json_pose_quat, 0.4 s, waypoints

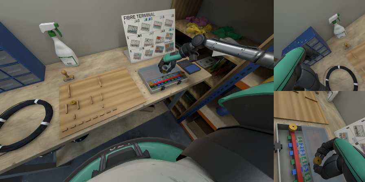R 457 -334 963, -1 0 -100, 59 81 0, 16, tips 14 33 124, 23 65 125, 7 64 125, -10 40 63, -21 39 56. L 361 378 1301, 0 -1 -100, -99 -16 0, 96, tips 15 12 123, 21 -106 124, 4 -106 125, -13 -107 122, -28 -104 102. Base. Head -18 52. Camera 94 -23 1364, 54 -19 -82, -30 -95 2
{"right": {"position": [0.457, -0.334, 0.963], "rotation": [0.004, -0.310, -0.951, 0.001], "gripper": 0.016, "thumb": [0.014, 0.033, 0.124], "index": [0.023, 0.065, 0.125], "middle": [0.007, 0.064, 0.125], "ring": [-0.010, 0.040, 0.063], "little": [-0.021, 0.039, 0.056]}, "left": {"position": [0.361, 0.378, 1.301], "rotation": [0.002, 0.763, -0.647, 0.002], "gripper": 0.096, "thumb": [0.015, 0.012, 0.123], "index": [0.021, -0.106, 0.124], "middle": [0.004, -0.106, 0.125], "ring": [-0.013, -0.107, 0.122], "little": [-0.028, -0.104, 0.102]}, "base": [0.000, 0.000, 0.000], "head": [-0.307, 0.906]}

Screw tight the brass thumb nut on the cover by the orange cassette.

{"right": {"position": [0.456, -0.331, 0.963], "rotation": [0.005, -0.606, -0.795, -0.002], "gripper": 0.002, "thumb": [0.017, 0.043, 0.121], "index": [0.023, 0.060, 0.124], "middle": [0.006, 0.057, 0.123], "ring": [-0.010, 0.040, 0.059], "little": [-0.021, 0.040, 0.052]}, "left": {"position": [0.362, 0.378, 1.301], "rotation": [0.000, 0.761, -0.649, 0.005]}, "base": [0.000, 0.000, -0.001]}
